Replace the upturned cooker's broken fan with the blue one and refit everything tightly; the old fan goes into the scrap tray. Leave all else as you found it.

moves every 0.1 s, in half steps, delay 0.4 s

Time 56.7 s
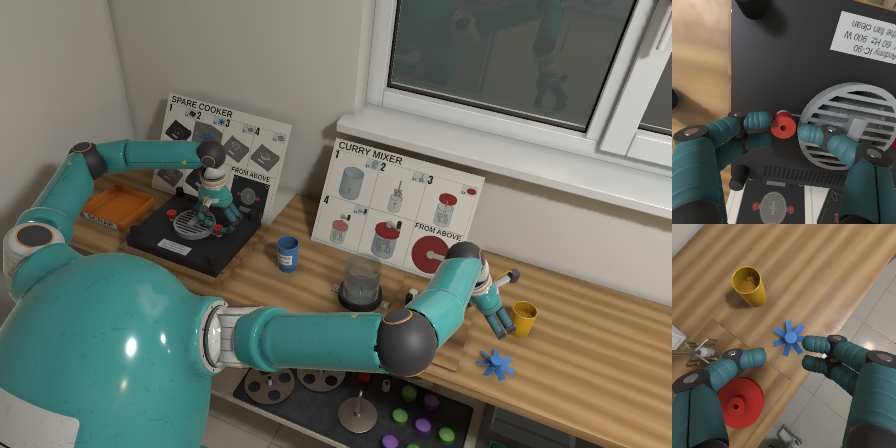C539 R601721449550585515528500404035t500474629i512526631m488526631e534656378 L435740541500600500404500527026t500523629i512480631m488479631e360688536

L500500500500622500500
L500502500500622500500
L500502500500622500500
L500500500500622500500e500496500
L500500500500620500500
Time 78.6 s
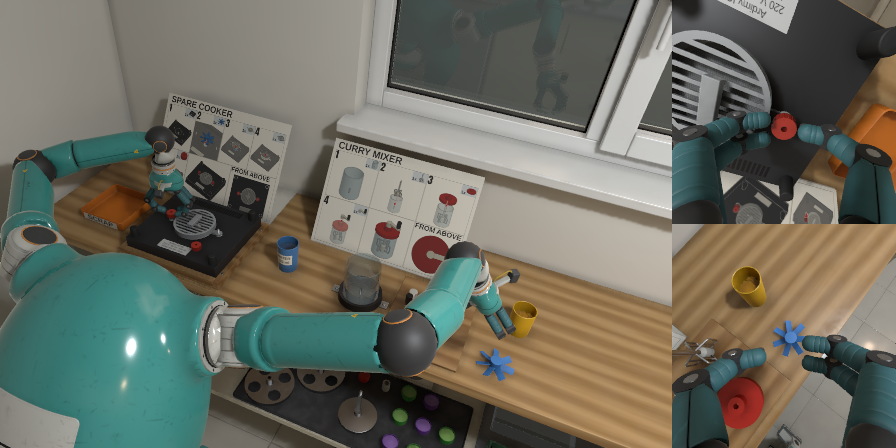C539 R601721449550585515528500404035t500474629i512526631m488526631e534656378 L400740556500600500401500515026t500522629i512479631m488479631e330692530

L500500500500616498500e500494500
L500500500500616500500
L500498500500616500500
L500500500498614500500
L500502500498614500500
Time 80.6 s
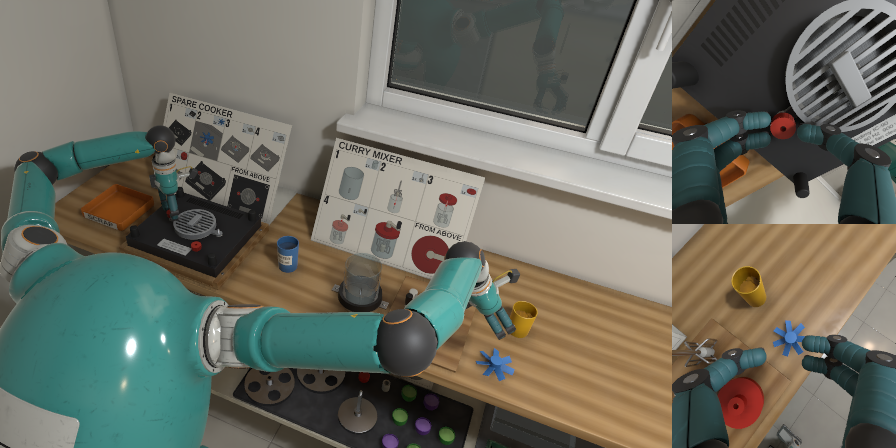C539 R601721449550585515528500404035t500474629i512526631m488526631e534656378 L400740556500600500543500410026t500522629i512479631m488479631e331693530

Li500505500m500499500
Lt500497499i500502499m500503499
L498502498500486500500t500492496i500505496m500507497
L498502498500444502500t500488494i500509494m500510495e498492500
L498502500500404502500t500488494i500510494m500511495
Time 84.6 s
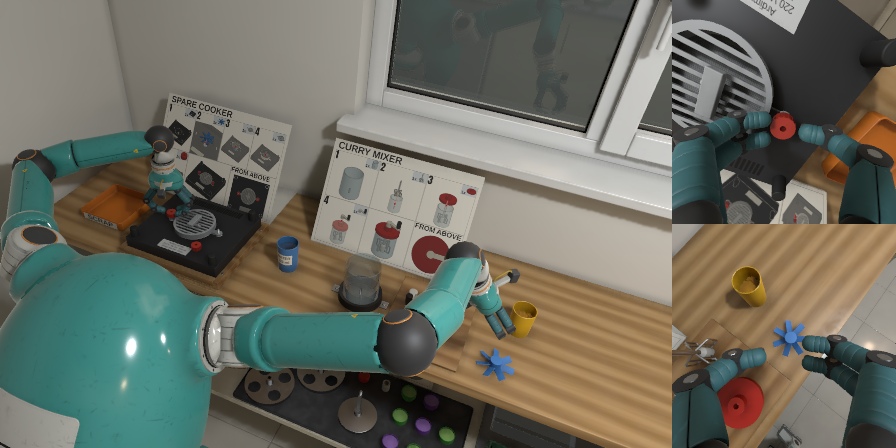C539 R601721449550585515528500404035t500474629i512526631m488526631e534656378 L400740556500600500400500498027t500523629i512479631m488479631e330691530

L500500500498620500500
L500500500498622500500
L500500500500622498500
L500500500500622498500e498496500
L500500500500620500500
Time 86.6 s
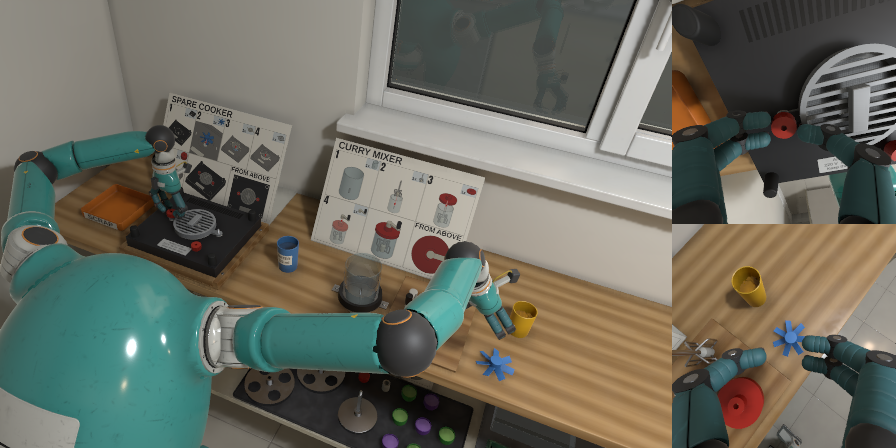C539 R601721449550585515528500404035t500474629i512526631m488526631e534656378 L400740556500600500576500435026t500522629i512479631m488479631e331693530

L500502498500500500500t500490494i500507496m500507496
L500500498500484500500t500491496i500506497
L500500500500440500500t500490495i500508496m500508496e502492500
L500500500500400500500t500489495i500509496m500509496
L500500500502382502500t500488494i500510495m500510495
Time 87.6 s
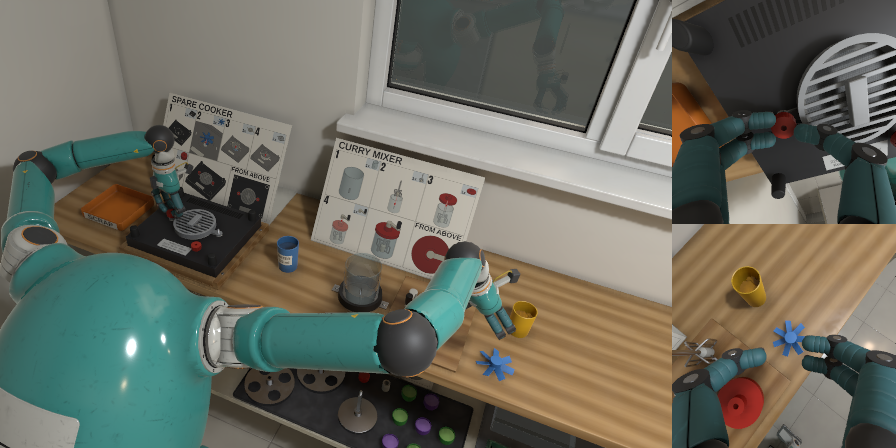C539 R601721449550585515528500404035t500474629i512526631m488526631e534656378 L400740556500600500577500436017t500518629i512484631m488484631e331692530

L498502500502378502500e500494500
L498502500500378500500
L498502500500378500500
L498502500500378502500
L498502500500380502500
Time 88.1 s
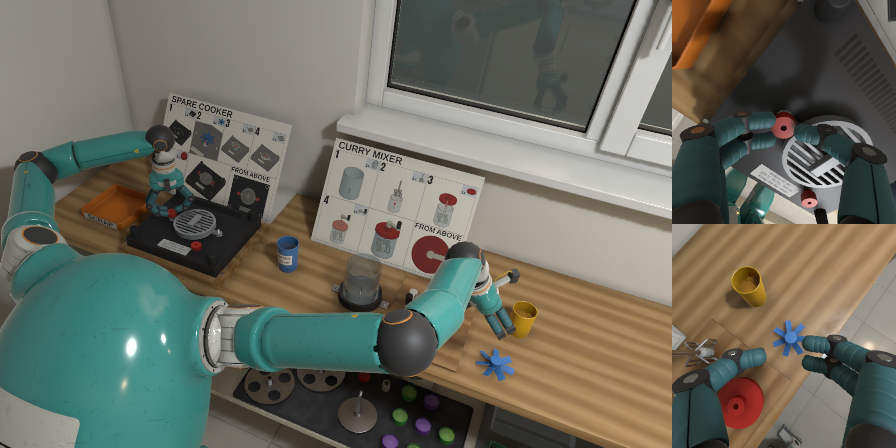C539 R601721449550585515528500404035t500474629i512526631m488526631e534656378 L400740556500600500591500541017t500518629i512484631m488484631e331693530

L498502500500378502500
L498502498500378502500
L498502498500380502500e500494500
L498502498500378500500
L498502498500378500500
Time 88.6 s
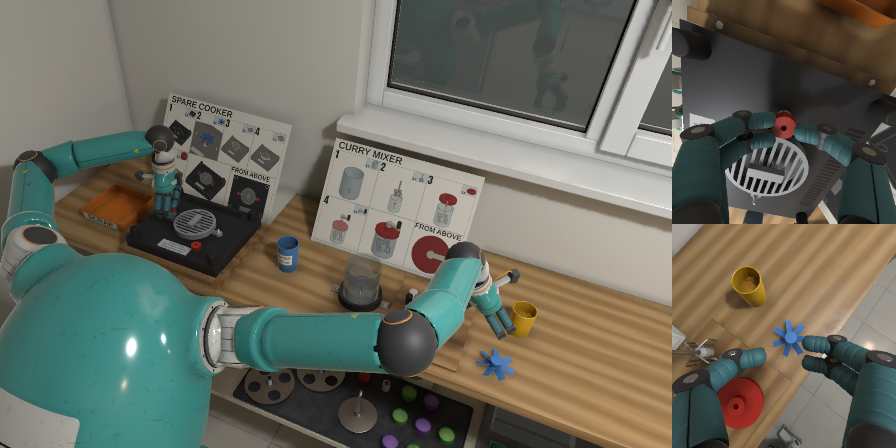C539 R601721449550585515528500404035t500474629i512526631m488526631e534656378 L400740556500600500514500599017t500518629i512484631m488484631e330692530

L500502500500378500500
L500500500500394502500
L500498500500438502500
L500494500500478500500
hold
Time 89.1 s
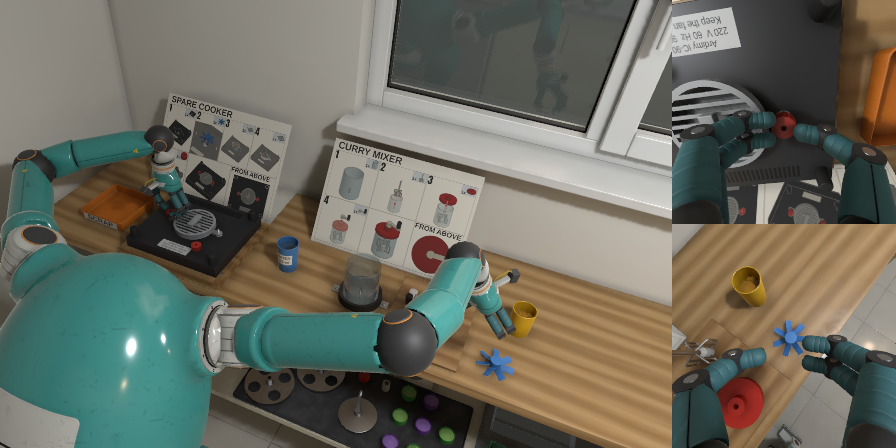C539 R601721449550585515528500404035t500474629i512526631m488526631e534656378 L400740556501600500411500546017t500518629i512484631m488484631e330692530

hold
hold
L500488500
L500476498500502500500
L499470487500510500500
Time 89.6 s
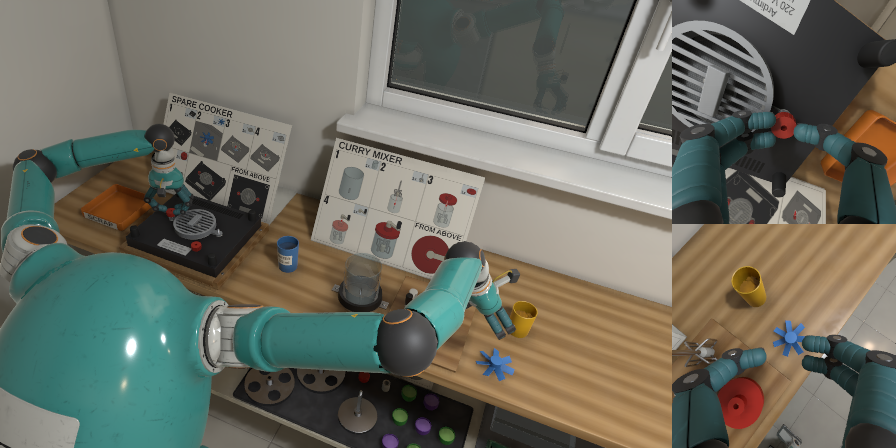C539 R601721449550585515528500404035t500474629i512526631m488526631e534656378 L400739556500600500400500497017t500518629i512484631m488484631e330691530

L495472476500524500500
L493480466500552500500
L491490459498578500500
L490498455498596500500e483494492
L492502455498604500500e483496492
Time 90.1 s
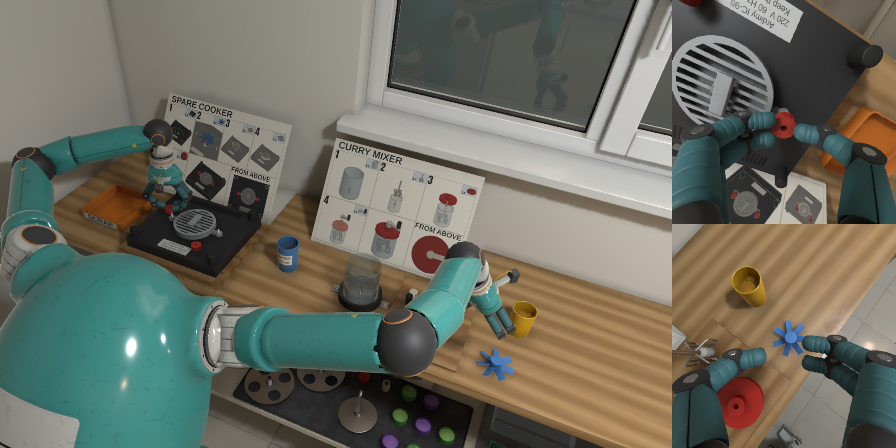C539 R601721449550585515528500404035t500474629i512526631m488526631e534656378 L399734554500600500400500503017t500519629i512484631m488484631e330690530

L491508457500608500500e485502493
L493514459498606500500e483502492
L493526466498590500500e487506493
L495534476498570500500e489516495
L497538487498542500500e493516496
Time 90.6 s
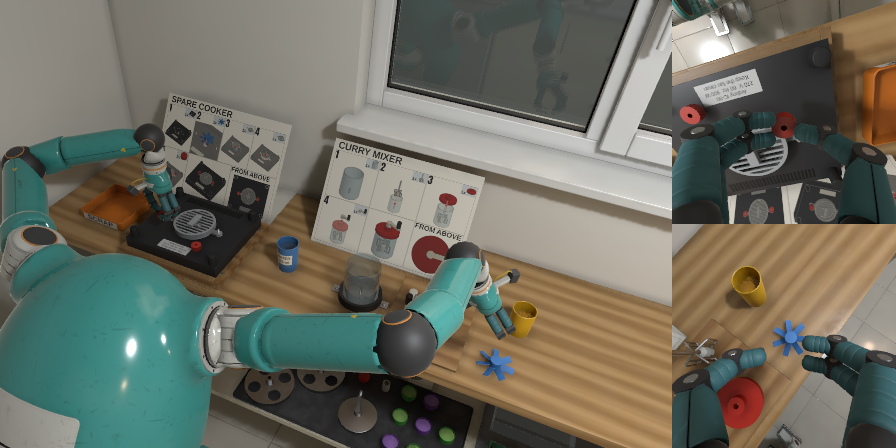C539 R601721449550585515528500404035t500474629i512526631m488526631e534656378 L397732544500600500425500567017t500519629i512484631m488485631e326688528

L499534494500518500500e496518499
L500520498e498510500
Le500504500
hold
hold
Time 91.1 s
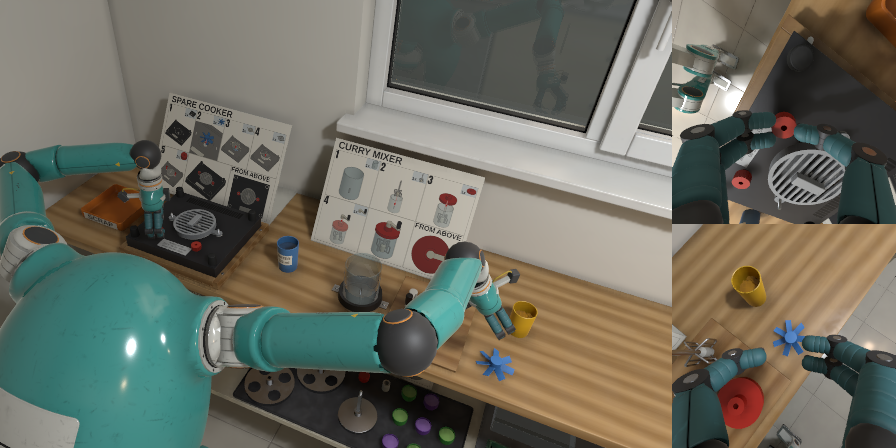C539 R601721449551585515528500404035t500474629i512526631m488526631e534656378 L396740536500600500490500599017t500519629i512484631m488485631e323691526

L500500500t500491496i500509495m500509495
L500498502t500497499i500503499m500503499
Lt500501500i500499500m500499500
L500498500t500502500i500497500m500498500
Lt500504500i500496500m500496500
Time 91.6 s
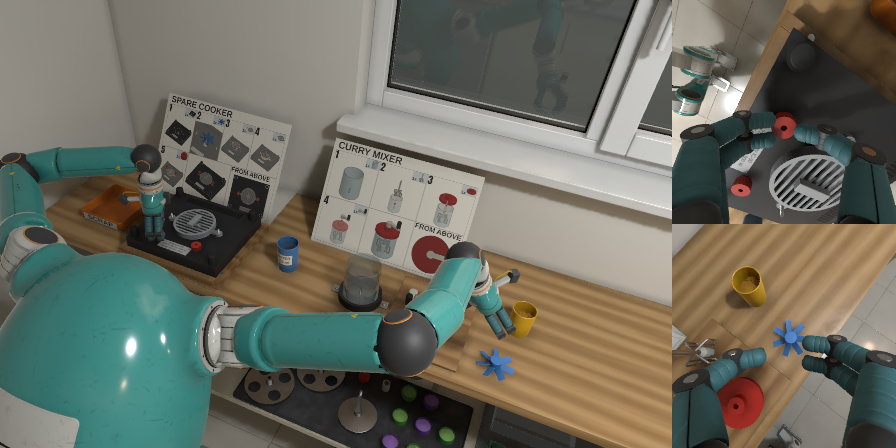C539 R601721449550585515528500404035t500474629i512526631m488526631e534656378 L396742536500600500491500600017t500519629i512484631m488484631e323692526

L500498500i500495500m500495500
Lt500502500i500497500
hold
L502496500t500501500i500498500m500498500
L502484500500502500500m500498500
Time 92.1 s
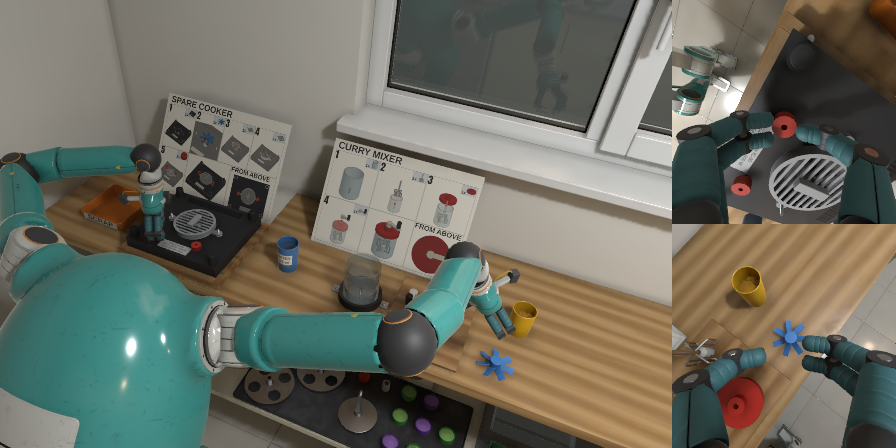C539 R601721449550585515528500404035t500474629i512526631m488526631e534656378 L396742536500600500490500600023t500521630i512481631m488482631e322692526

L502472500500506500500t500501500
L505466505500520500500
L512468509500538500500
L522472513500564500500
L526478514498584500500
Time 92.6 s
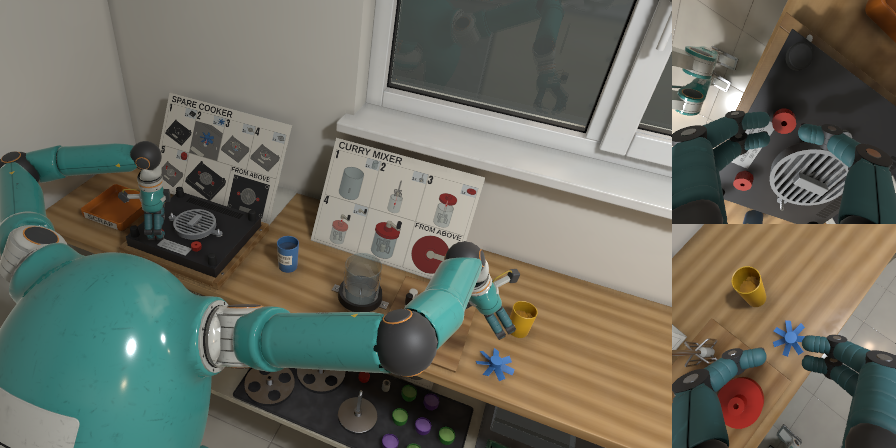C539 R601721449550585515528500404035t500474629i512526631m488526631e534656378 L396739536500600500492500600028t500523629i512478631m488478631e323691526

L529484515498596500500
L529490517500600500500e532496513
L531492519500600498500e528484511
L531492519500600498500e528488511
L531494517500600498500e533494509
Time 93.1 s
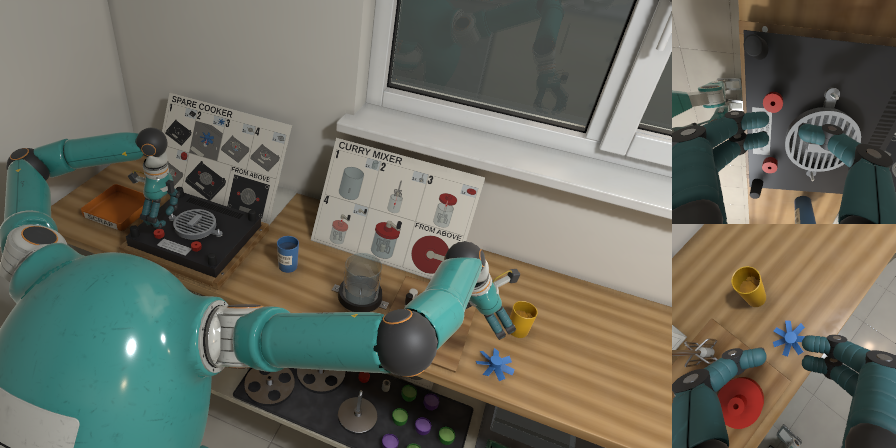C539 R601721449550585515528500404035t500474629i512526631m488526631e534656378 L401732539500600499543501590029t500523629i512478631m488477631e328690529

Re502500500 L533498518500600500500
L532498520500594500500e531492509
R500504500500500502500 L531504517498586500500e529484507
L531494517500564498500e525488506
L527500514500542498500e527500506
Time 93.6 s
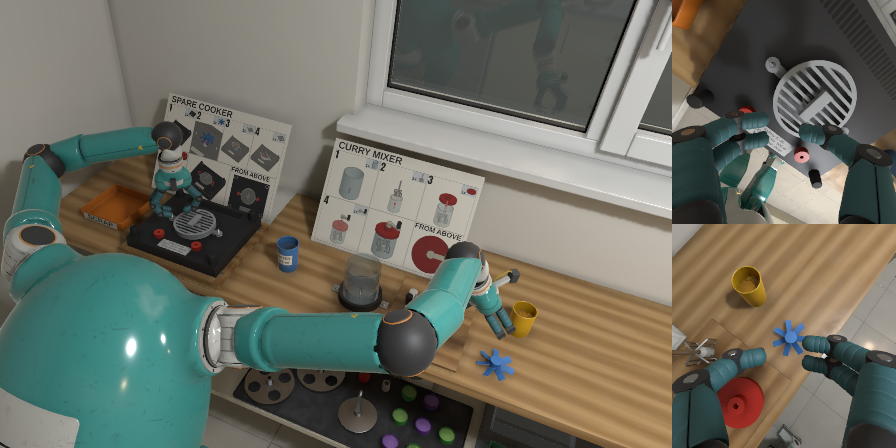C539 R601720449551585515528500404035t500474629i512526631m488526631e534656378 L409729544500600500598500519029t500523629i512478631m488477631e336688532

L516504510500520500500
hold
hold
hold
hold
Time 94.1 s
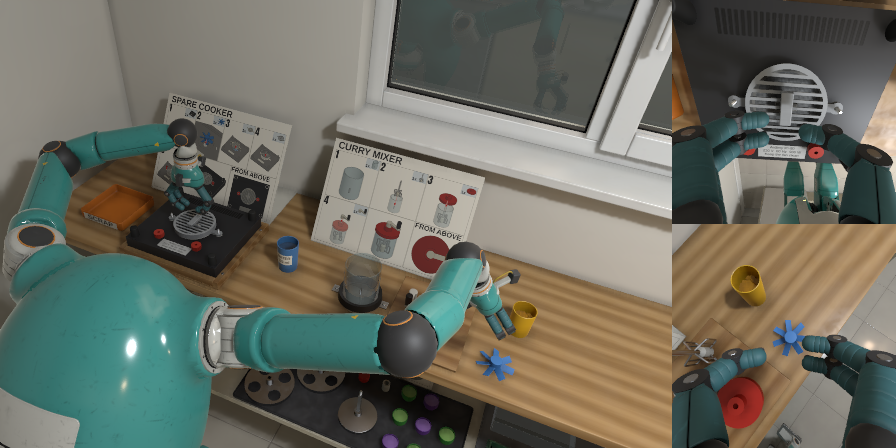C539 R601721449550585515528500404035t500474629i512526631m488526631e534656378 L417730548500600499592500460029t500523629i512478631m488477631e345687534

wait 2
L500518500
L498536500
L498544500
L498540500
L500534498
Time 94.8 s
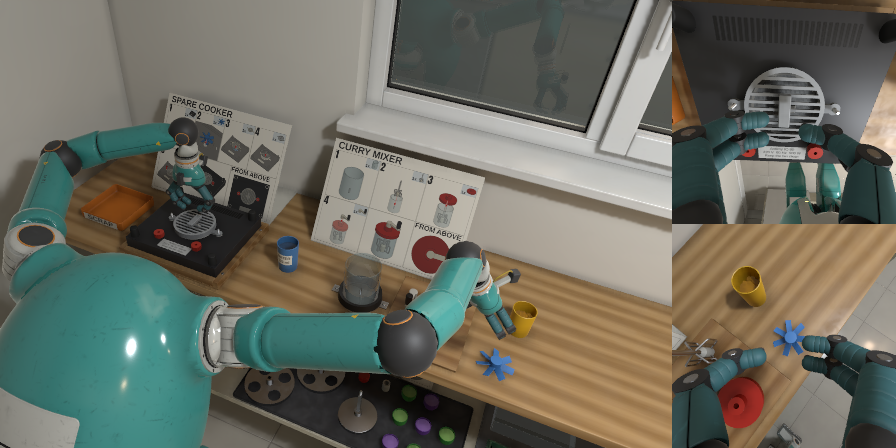C539 R601721449550585515528500404035t500474629i512526631m488526631e534656378 L417730548500600500592500460029t500523629i512478631m488477631e346687534

L500526498
hold
L500504500
Lt500495500i500504500m500504500
Lt500494500i500505500m500505500
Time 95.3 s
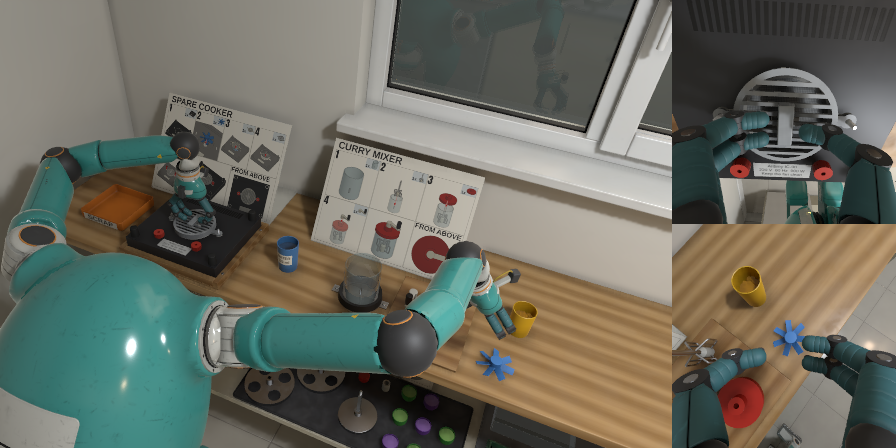C539 R601721449550585515528500404035t500474629i512526631m488526631e534656378 L417740548500600500592500460029t500523629i512478631m488477631e345692534

Li500505500m500505500
Lt500497500i500505500m500505500
Li500505500m500505500
Lt500498500i500505500m500505500
Lt500497500i500505500m500505500
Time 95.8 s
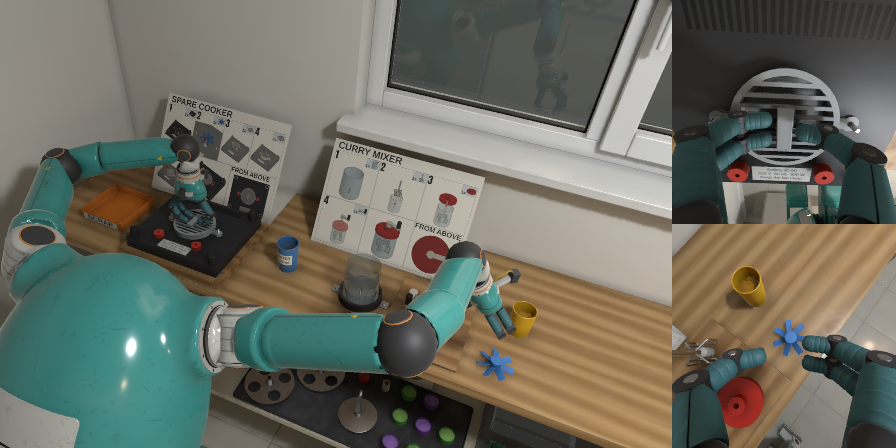C539 R601721449550585515528500404035t500474629i512526631m488526631e534656378 L417741548500600500592500460021t500519629i512481630m488481631e344692534

Lt500501500i500501500m500501500
Lt500495497i500504498m500504498
Lt500490493i500508495m500508495
Lt500485491i500511493m500512493
Lt500487492m500511494
Lt500486492i500512494m500512494
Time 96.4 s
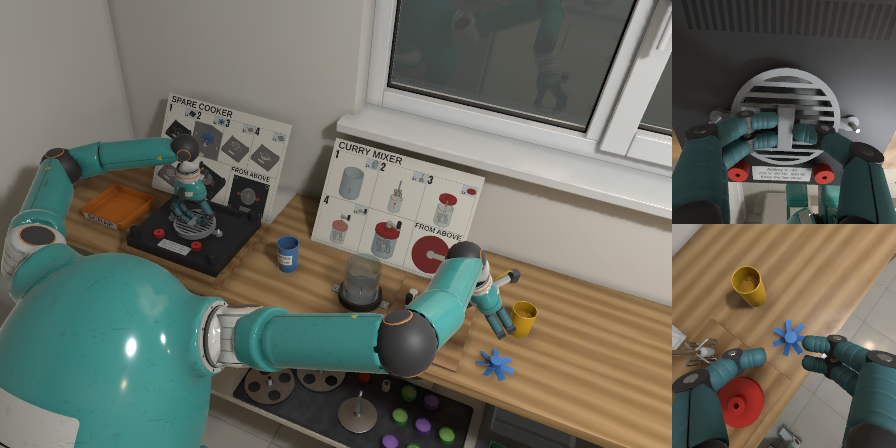C539 R601721449550585515528500404035t500474629i512526631m488526631e534656378 L417741548500600500592500460014t500517630i512487631m488487631e344692534

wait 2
L500490500
L500480500
L500470502
L502462498502500498500
L518456484507504497500
L534456467512512492500
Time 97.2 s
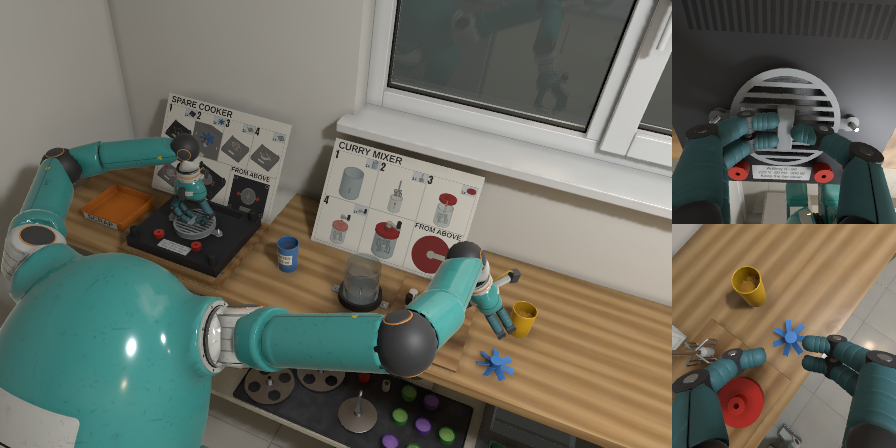C539 R601721449550585515528500404035t500474629i512526631m488526631e534656378 L417741548500600500592500460011t500515629i512488630m488488630e345692534

L555462449522524486500
L566470437529536480500
L571476430534546477500
L571480430534550477500
L573486432529552480500e538494503
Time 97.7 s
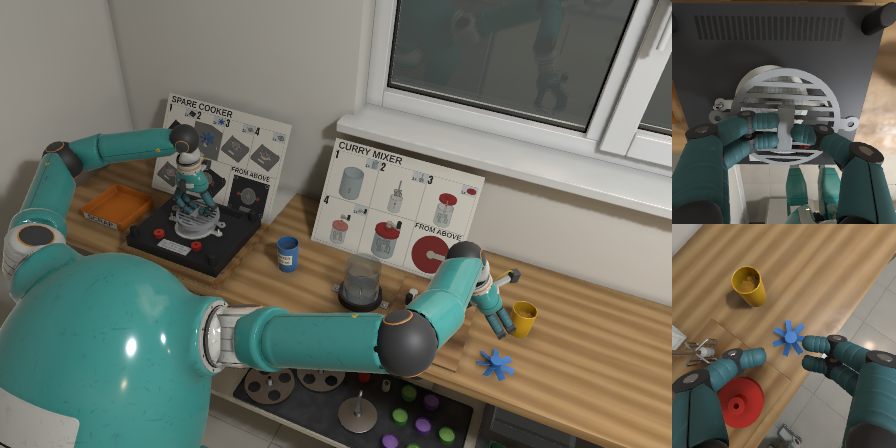C539 R601721449550585515528500404035t500474629i512526631m488526631e534656378 L422730544504600507589499455011t500515629i512488630m488488630e346688534

L575492433522552486500
L574506435510552502500
L574520437500552516500
L570544444493552529500
L562568451487550538500
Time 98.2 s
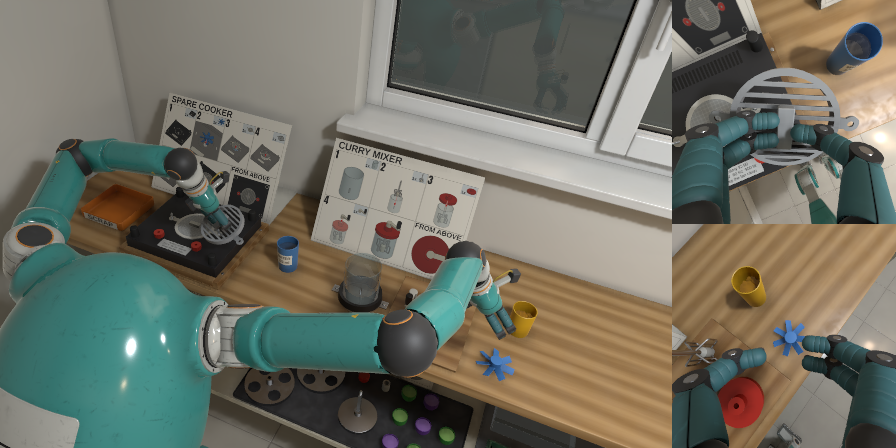C539 R601721449550585515528500404035t500474629i512526631m488526631e534656378 L442724526530591527561503421011t500515629i512488630m488488630e355686535

L547590464485548540500
L534600477485542538500
L517590487487530530500
L508570494492518519500
L502548498496508507500
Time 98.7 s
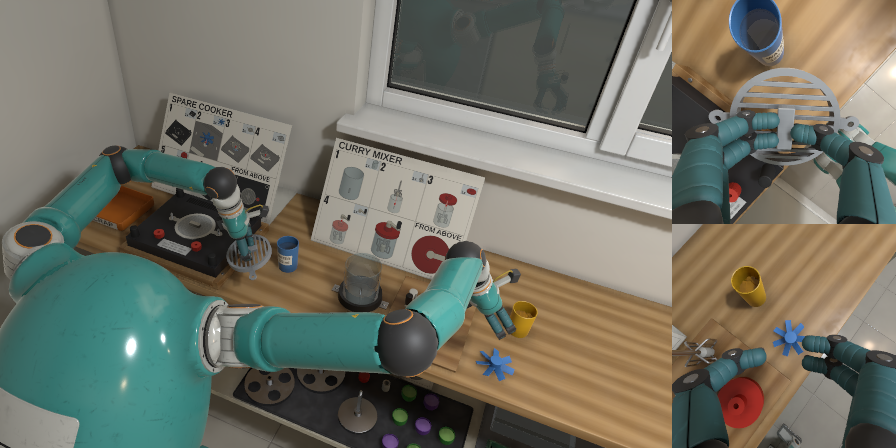C539 R601721449550585515528500404035t500474629i512526631m488526631e534656378 L460735510518598510517507402011t500515629i512488630m488488630e379689533

L500532500
L500516500
hold
L500502500
hold
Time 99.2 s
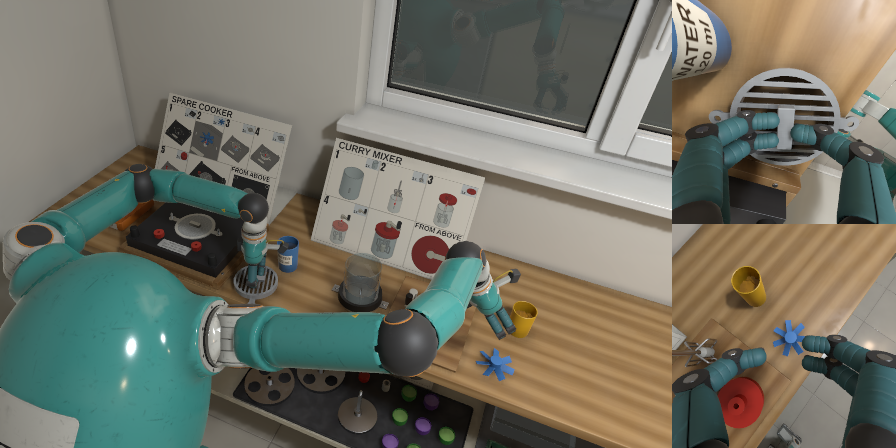C539 R601721449550585515528500404035t500474629i512526631m488526631e534656378 L464755508500600500496500400011t500515629i512488630m488488630e392698529

Lt500489494i500510495m500510495
L500500502t500496498i500503498m500504498
Lt500501500i500499500m500499500
L500498502t500502500i500498500m500498500
L500496500t500503500i500497500m500497500
Lt500504500i500496500m500496500
Lt500505500i500494500m500494500
Lt500503500
hold
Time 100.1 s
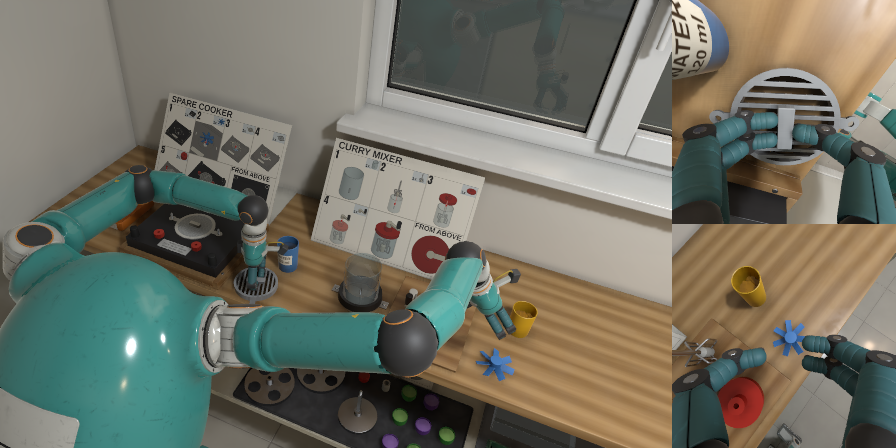C539 R601721449550585515528500404035t500474629i512526631m488526631e534656378 L464756508500600500496500400014t500517629i512486630m488486630e392699529

L500496500
L500478500
L498456502503500497500
L490426506507504485500
L478408514514508474500
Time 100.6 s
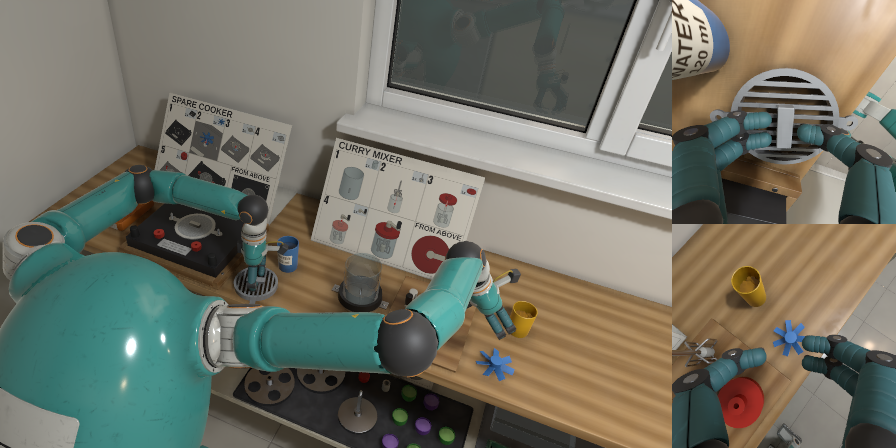C539 R601721449550585515528500404035t500474629i512526631m488526631e534656378 L464755508500600500496500400025t500522629i512480630m488480630e392699529

L460406530522512468500
L445422543526514469500
L432446556529516474500
L424468563529516480500
L419486566524514495500
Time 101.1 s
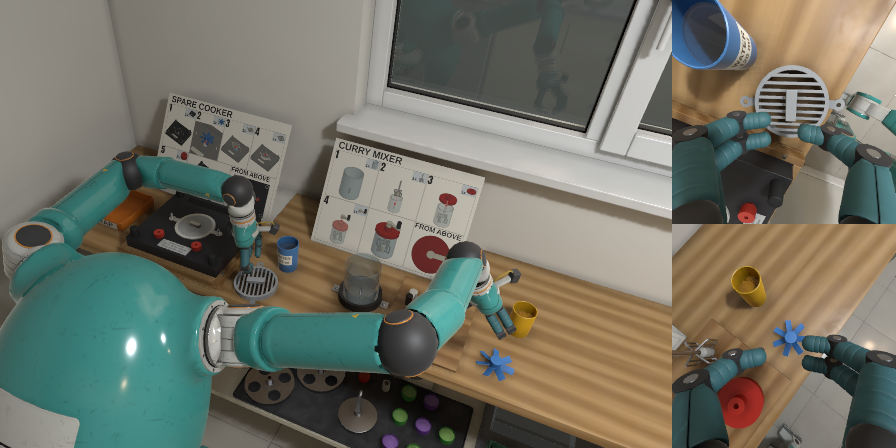C539 R601721449550585515528500404035t500474629i512526631m488526631e534656378 L461738510514599508493509401026t500522629i512479630m488480631e386691532

L421498568511514513500
L424504571496514528500
L424506573484514535500
L424510575475514537500
L429514570472514535500
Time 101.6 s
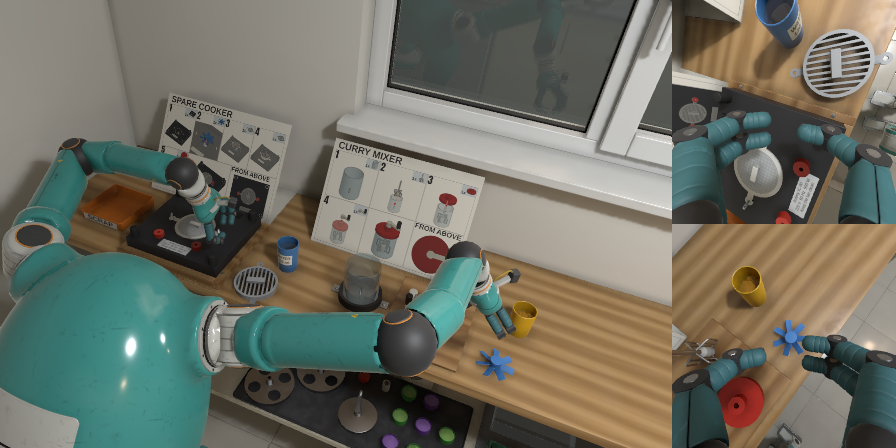C539 R601721449550585515528500404035t500474629i512526631m488526631e534656378 L441727526531591528482534408026t500522629i512479630m488480631e356685535

L444520555473512527500
L461522536480508518500
L480516518
L494504507497500503500
L500500500
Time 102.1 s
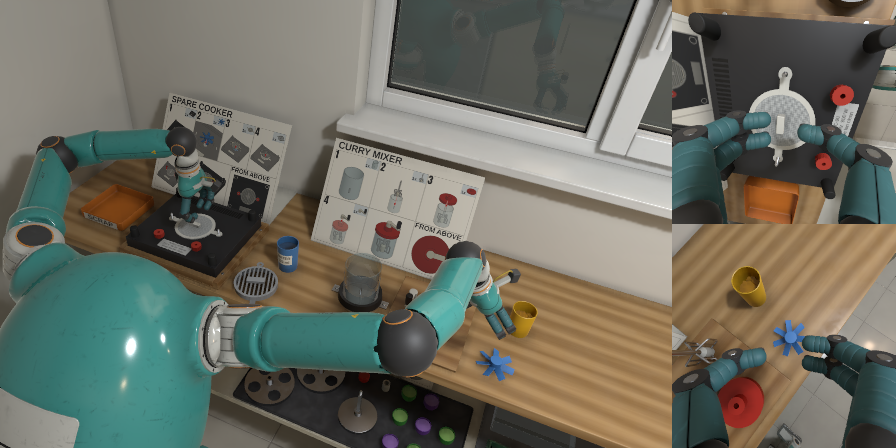C539 R601721449550585515528500404035t500474629i512526631m488526631e534656378 L423730543508599510464512407026t500522629i512479630m488480631e345684534

L502500498500500500500
hold
hold
hold
L502518502
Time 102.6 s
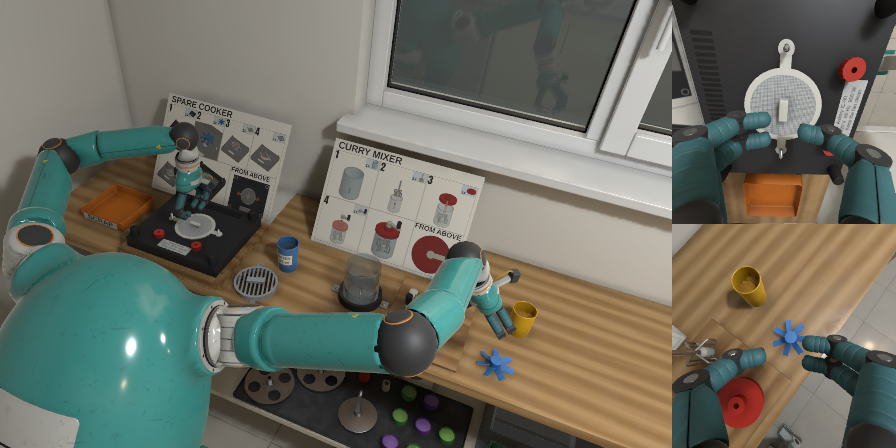C539 R601721449550585515528500404035t500474629i512526631m488526631e534656378 L417733548500600500460499408026t500522629i512479630m488480631e345685534

L502536502
L502546502e494516501
L502544500500500498500e498510500
L500534500e496512499
L500524500
hold
L502502500
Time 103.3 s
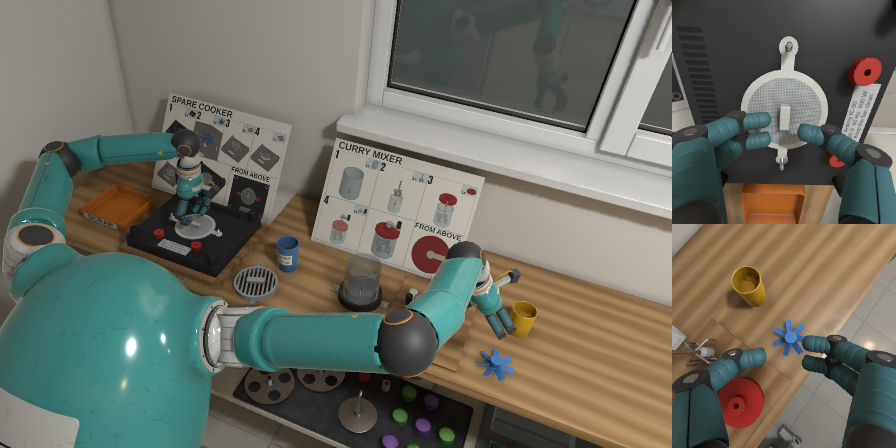C539 R601721449550585515528500404035t500474629i512526631m488526631e534656378 L418739548500600500460500408026t500522629i512479630m488480631e345688534

Lt500500501
L500500500t500494500i500504500m500505500
Lt500494500
Lt500495500i500504500
Lt500497500i500504500m500505500
Li500504500
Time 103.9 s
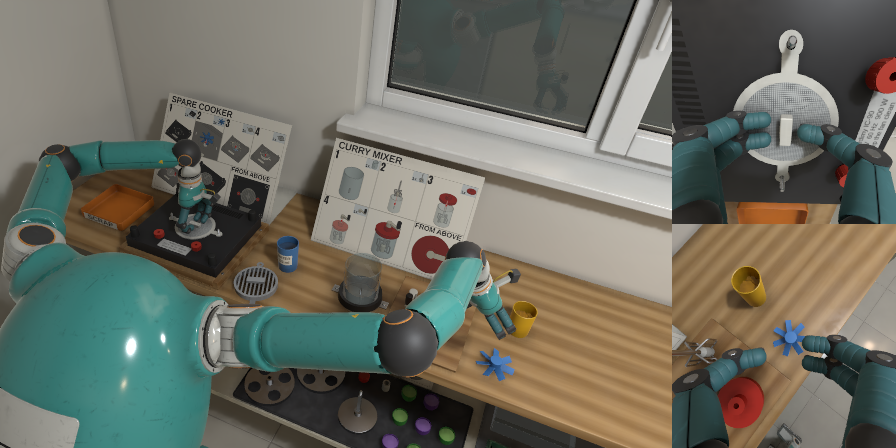C539 R601721449550585515528500404035t500474629i512526631m488526631e534656378 L418745548501600500460500408025t500522629i512480630m488480630e344690534

Lt500497500i500504500m500504500
Lt500503500i500504500m500505500
Li500504500m500502500
Li500505500m500499500
Li500505500
